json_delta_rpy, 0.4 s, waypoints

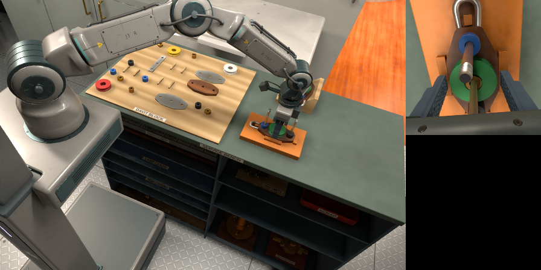R 427 -566 854, -1 -1 -100, 100 -3 -1, 67. Base. Camera -315 -535 1585, 62 20 -76, 38 -92 7

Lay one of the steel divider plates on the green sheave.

{"arm": {"position": {"x": -0.6, "y": 5.7, "z": 84.3}}}
